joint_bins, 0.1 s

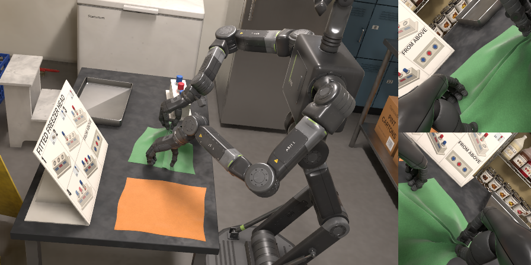R joints 73 36 -100 104 -152 60 -102, 498 -95 50, 8 1 -100, 98 18 8, 1, tips 15 30 124, 20 45 124, 4 47 125, -12 47 122, -28 49 110. L joints 38 25 -52 95 24 -70 36, 507 90 16, -2 1 -100, -96 26 3, 52, tips 15 -13 124, 21 -80 125, 4 -80 125, -13 -81 122, -28 -83 109. Torso joints 388. Base. Camera 566 1407 1033, -11 -83 -55, -99 4 14

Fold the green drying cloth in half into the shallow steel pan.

128 128 128 128 128 128 128 0 128 128 128 128 128 128 128 128 128 128 128 128 128 128 128 128 128 128 129 128 128 128 121 128 123 128 128 132 128 128 132 128 128 133 128 128 133 128 128 128 128 128
